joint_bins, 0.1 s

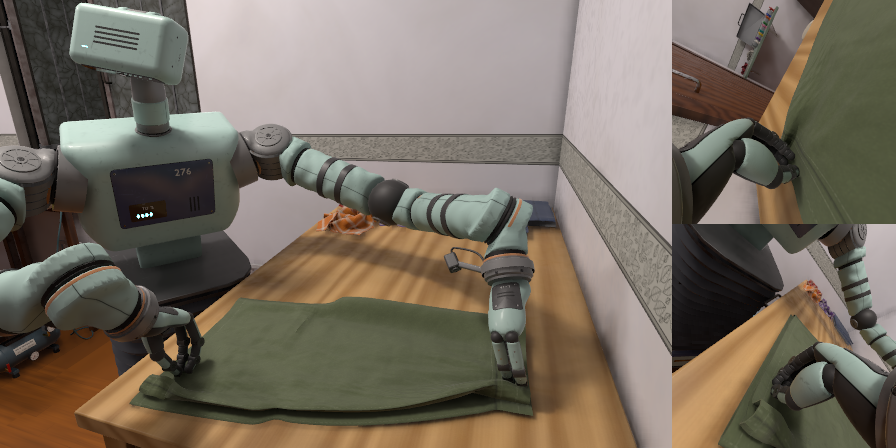R joints 74 44 -45 93 135 -102 -36, 500 -61 797, 4 7 -100, -58 82 3, 0, tips 13 36 103, 18 45 104, 3 46 104. L joints 73 47 -25 54 93 -75 -27, 748 307 799, 21 13 -97, -65 76 -4, 7, tips 12 -30 104, 18 -49 105, 4 -49 105. Torso joints 117. Base. Camera 1046 -102 1160, -84 45 -31, 49 87 -4

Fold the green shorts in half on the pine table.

128 128 128 128 128 128 128 0 128 128 128 128 128 128 128 128 128 128 128 128 128 128 128 128 44 128 130 128 128 127 128 128 127 129 128 128 128 128
